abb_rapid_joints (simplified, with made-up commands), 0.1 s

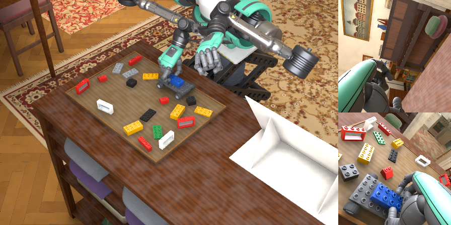R joints 115 6 -91 112 60 -88 96, 420 145 869, 0 4 -100, 98 21 1, 16, tips 17 25 106, 17 67 107, 6 45 63, -10 43 55, -22 42 51. L joints 130 85 -75 131 47 -104 29, 463 427 1099, 16 65 -74, -92 -16 -35, 24, tips 16 -20 106, 17 -74 107, 6 -44 75, -10 -40 66, -21 -39 60. Torso joints 126. Base. Camera 1163 1217 1969, -40 -59 -70, -82 57 -1
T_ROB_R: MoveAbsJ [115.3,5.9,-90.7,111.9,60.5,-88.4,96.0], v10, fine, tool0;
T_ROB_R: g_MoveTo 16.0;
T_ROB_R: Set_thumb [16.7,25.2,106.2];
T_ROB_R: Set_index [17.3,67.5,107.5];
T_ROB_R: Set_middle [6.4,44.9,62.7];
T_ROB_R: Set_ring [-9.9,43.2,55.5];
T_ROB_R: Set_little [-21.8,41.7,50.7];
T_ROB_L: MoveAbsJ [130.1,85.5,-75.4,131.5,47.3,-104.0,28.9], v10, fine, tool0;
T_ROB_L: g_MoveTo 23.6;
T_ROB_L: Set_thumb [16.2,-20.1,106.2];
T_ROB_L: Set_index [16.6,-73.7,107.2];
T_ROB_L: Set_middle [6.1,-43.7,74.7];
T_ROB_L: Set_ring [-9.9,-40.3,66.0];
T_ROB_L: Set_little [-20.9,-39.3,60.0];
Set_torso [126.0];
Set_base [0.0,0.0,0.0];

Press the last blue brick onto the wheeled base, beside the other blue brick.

T_ROB_R: MoveAbsJ [114.9,5.7,-91.3,111.8,60.0,-88.1,96.2], v40, fine, tool0;
T_ROB_R: g_MoveTo 0.7;
T_ROB_R: Set_thumb [16.9,35.1,102.7];
T_ROB_R: Set_index [19.1,56.3,103.2];
T_ROB_R: Set_middle [6.4,45.0,63.1];
T_ROB_R: Set_ring [-10.1,43.5,55.3];
T_ROB_R: Set_little [-21.4,41.7,50.7];
T_ROB_L: MoveAbsJ [130.2,85.4,-75.4,131.3,47.3,-104.0,28.8], v10, fine, tool0;
T_ROB_L: g_MoveTo 23.7;
T_ROB_L: Set_thumb [16.1,-20.1,106.2];
T_ROB_L: Set_index [16.6,-73.8,107.1];
T_ROB_L: Set_middle [6.2,-43.7,74.8];
T_ROB_L: Set_ring [-9.9,-40.4,65.7];
T_ROB_L: Set_little [-20.6,-39.4,60.1];
Set_base [0.1,0.0,0.0];
